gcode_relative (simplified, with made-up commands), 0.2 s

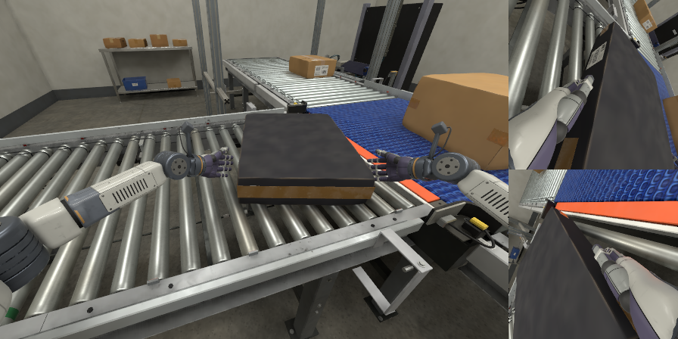R 641 -446 875, 53 81 -23, 64 -57 -52, 29, tips 56 104 74, 27 143 97, 4 153 102, -18 146 97, -39 118 91. L 708 -60 868, -2 -98 -22, -89 -8 45, 29, tips 55 -104 74, 27 -142 98, 5 -153 102, -18 -145 98, -40 -123 85. Base. Head -9 35. Camera 137 -14 1243, 81 -13 -57, -16 -99 0

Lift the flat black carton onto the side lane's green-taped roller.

T1 G91 G1 X37.7 Y-9.2 Z-2.4 A0.2 B-4.5 C6.3 S29.4
T1 M100 (little) 0.3 1.3 -0.8
T2 G91 G1 X25.8 Y-7.4 Z-0.4 A-1.9 B-1.4 C5.3 S29.4
